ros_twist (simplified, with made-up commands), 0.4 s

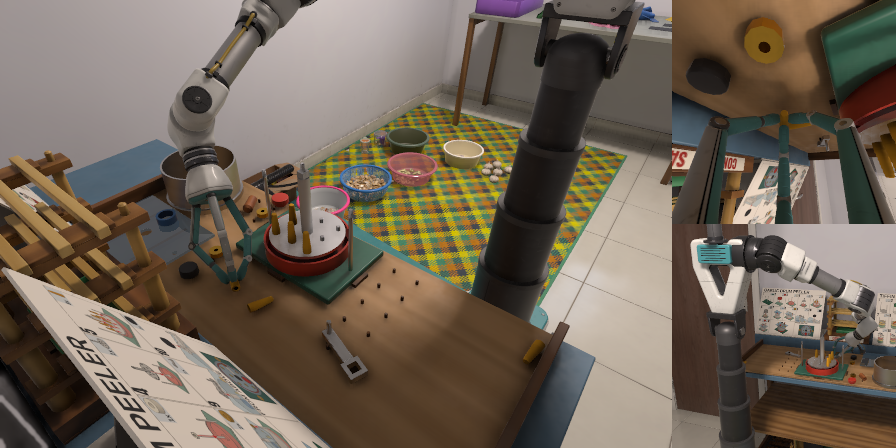R 580 -328 43, 31 62 -72, -61 71 35, 10, tips 0 -12 198, 11 6 199, -8 4 198. Base. Camera 866 172 567, -60 -53 -60, -65 76 -2

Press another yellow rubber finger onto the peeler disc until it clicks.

twist: {linear: {x: -0.070, y: 0.051, z: 0.161}, angular: {x: -0.80, y: 0.59, z: -0.07}}
gripper: {position: 0.000}
thumb: {thumb_x: 0.000, thumb_y: 0.005, thumb_z: -0.004}
index: {index_x: -0.005, index_y: -0.004, index_z: -0.002}
middle: {middle_x: 0.003, middle_y: -0.002, middle_z: -0.002}
cmd_vel: {linear: {x: 0.000, y: 0.000}, angular: {z: 0.000}}
